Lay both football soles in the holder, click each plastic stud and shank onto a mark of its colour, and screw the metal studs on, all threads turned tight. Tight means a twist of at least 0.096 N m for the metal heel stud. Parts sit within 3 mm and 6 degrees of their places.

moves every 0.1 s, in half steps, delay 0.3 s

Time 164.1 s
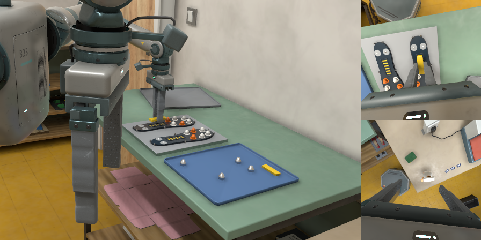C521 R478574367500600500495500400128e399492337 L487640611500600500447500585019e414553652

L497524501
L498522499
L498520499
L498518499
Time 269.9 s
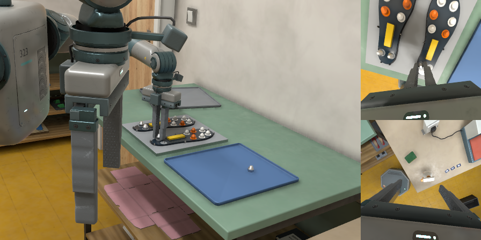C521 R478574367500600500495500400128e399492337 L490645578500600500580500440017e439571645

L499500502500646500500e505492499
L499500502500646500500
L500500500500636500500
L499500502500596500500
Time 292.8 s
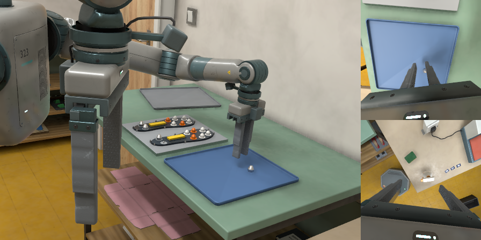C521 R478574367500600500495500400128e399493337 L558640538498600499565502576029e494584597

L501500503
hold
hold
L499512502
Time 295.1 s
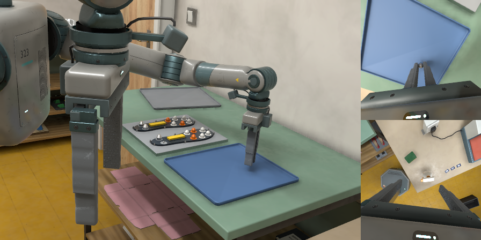C521 R478574367500600500495500400128e398493337 L562642536501600499542500591017e497586592

L387500556501436503500
L390500556499436502500
L389500558499436502500
L389500558499436502500
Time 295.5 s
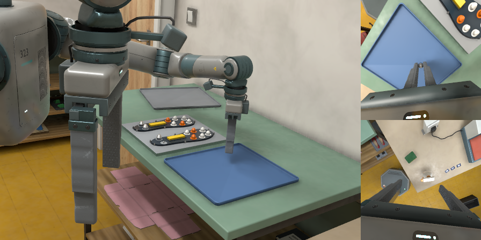C521 R477574367500600500495500400128e399493337 L545638545501600500509500600017e487585608

L389500558499436502500
L389500558499436502500
L392500557499436502500
L392502557501438503500
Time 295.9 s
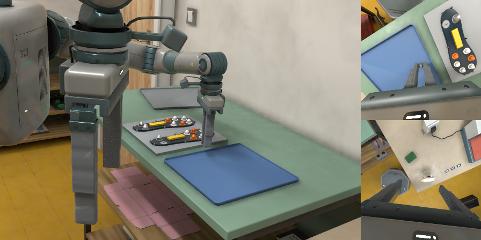C521 R478574367500600500495500400128e399493337 L527638554502600500473501596017e475585621

L393506555501438503500
L393512555501438503500
L414512542499452502500
L447508527499470502500
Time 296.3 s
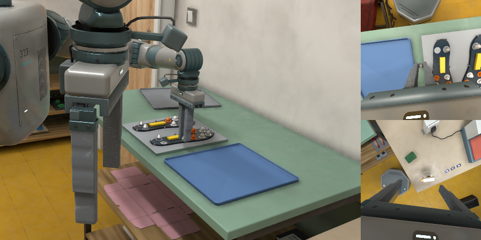C521 R478574367500600500495500400128e399493337 L510638563502600500441501580017e460583632

L478502510
hold
hold
hold
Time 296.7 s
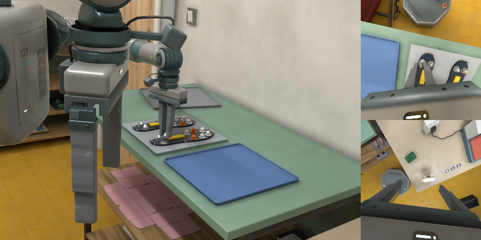C521 R477573367500600500495500400128e399493337 L495640571501600500420501560017e447579641

L497508501
L499518502
L499522502
L500520500
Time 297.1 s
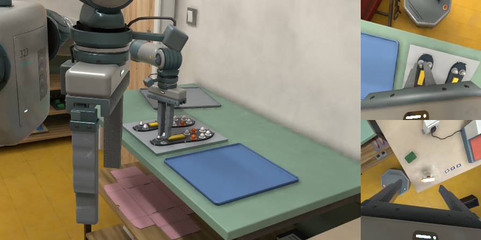C521 R478574367500600500495500400128e399493337 L495640571500600500419500559017e446579641

L498516499
L498514499
L497510501
L499504502500508500500
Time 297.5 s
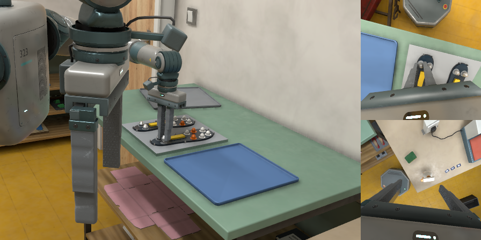C521 R478574367500600500495500400128e399493337 L495644571500600500419500559017e446580641

L499504502500548500500
L500504500500592500500e503490502
L498504499500628500500
L498504499500644500500
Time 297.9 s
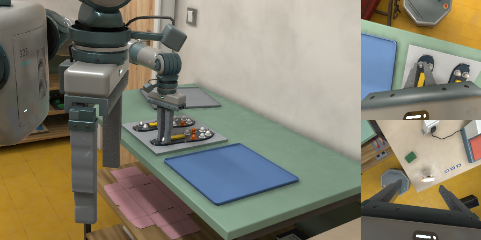C521 R477573367500600500495500400128e399492337 L495645571501600500419500559017e446580641

L498504499498648499500
L498504499498650499500
L498504499500650500500
L497504501500652500500
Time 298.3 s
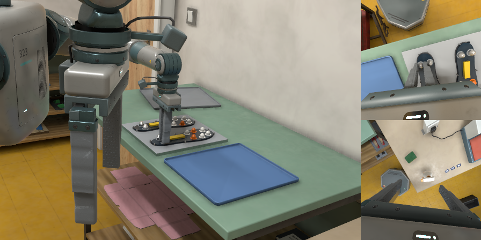C521 R477574367500600500495500400128e399493337 L495645571500600500466500594017e446579641

L497504501500652500500
L497504501500652500500
L497504501500650500500e505492499
L497504501500650500500
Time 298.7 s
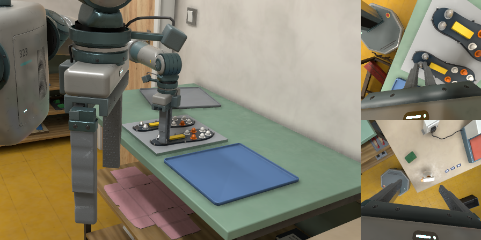C521 R477574367500600500495500400128e399493337 L495645571500600500548500588017e447578641

L497504501500650500500
L497504501500650500500
L497504501500650500500
L497504501500650500500
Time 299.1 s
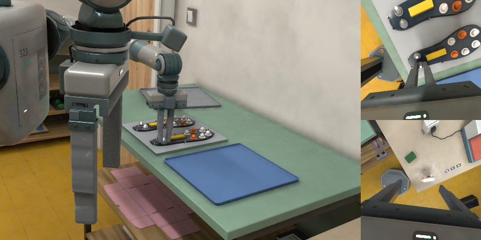C521 R477574367500600500495500400128e399492337 L495645571500600500597500523017e447576641

L497504501500652500500e505492499
L497504501500652500500
L497504501500652500500
L497504501500650500500
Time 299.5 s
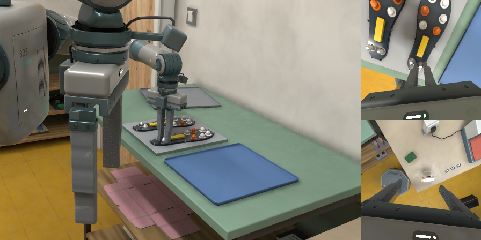C521 R477574367500600500495500400128e399492337 L495645571500600500582500443017e447576641

L497504501500650500500
L497504501500642500500
L497504501500604500500
hold
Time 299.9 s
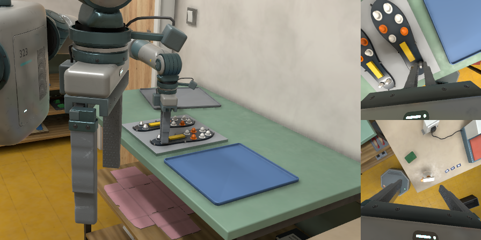C521 R477574367500600500495500400128e399492337 L495645571500600500511500401017e448574641

L497504501500524500500
hold
hold
hold
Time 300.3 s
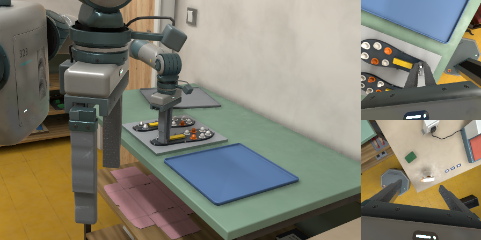C521 R477574367500600500495500400128e399492337 L495645571500600500450500413017e448574641

L497504501500500500510
L497504501500500500506
hold
hold
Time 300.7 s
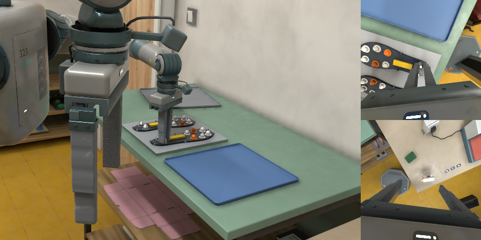C521 R477574367500600500495500400128e399492337 L495645571500600500447500415017e448574641

hold
hold
hold
hold
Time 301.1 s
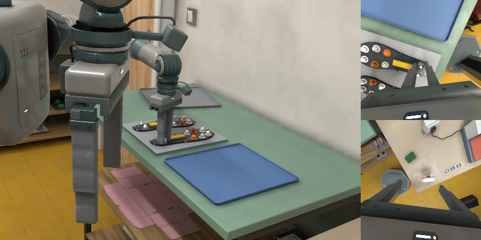C521 R478573367500600500495500400128e399492337 L495646571500600500447500415027e448574641

L499492502500474500500
L500482500500430500500e505492499
L500476500500390500500
L498482499500366500500
